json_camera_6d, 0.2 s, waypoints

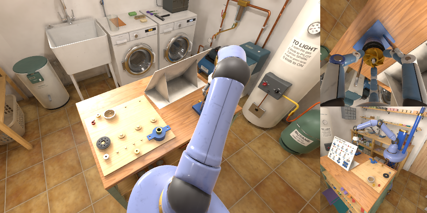R 293 -71 889, -1 66 75, -74 -51 44, 51, tips 0 -33 146, 29 17 146, -29 18 146. Base. Head -29 49. Camera 753, 0 -66 -75
{"arm": {"position": [0.293, -0.071, 0.889], "rotation": [-0.676, 0.552, -0.488, -0.736, -0.513, 0.441], "gripper": 0.051, "thumb": [0.000, -0.033, 0.146], "index": [0.029, 0.017, 0.146], "middle": [-0.029, 0.018, 0.146]}, "base": [0.000, 0.000, 0.000], "head": [-0.499, 0.849]}

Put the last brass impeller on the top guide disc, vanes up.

{"arm": {"position": [0.293, -0.059, 0.902], "rotation": [-0.685, 0.546, -0.482, -0.728, -0.521, 0.445], "gripper": 0.036, "thumb": [0.000, -0.027, 0.145], "index": [0.021, 0.014, 0.144], "middle": [-0.022, 0.013, 0.144]}, "base": [0.000, 0.000, 0.000], "head": [-0.496, 0.849]}
